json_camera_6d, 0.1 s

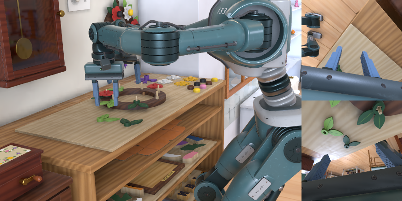R -100 -76 1521, 15 96 -22, 86 -1 51, 110. L -134 4 1236, 4 96 28, -100 2 7, 46. Base. Camera 492, -4 -96 -28
{"right": {"position": [-0.100, -0.076, 1.521], "rotation": [-0.488, 0.266, 0.831, 0.860, -0.013, 0.510], "gripper": 0.110}, "left": {"position": [-0.134, 0.004, 1.236], "rotation": [-0.061, 0.286, -0.956, -0.997, 0.017, 0.069], "gripper": 0.046}, "base": [0.000, 0.000, 0.000]}

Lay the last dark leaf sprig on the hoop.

{"right": {"position": [-0.105, -0.068, 1.480], "rotation": [-0.471, 0.229, 0.852, 0.864, -0.078, 0.498], "gripper": 0.110}, "left": {"position": [-0.134, 0.004, 1.236], "rotation": [-0.061, 0.286, -0.956, -0.997, 0.017, 0.069], "gripper": 0.046}, "base": [0.000, 0.000, 0.000]}
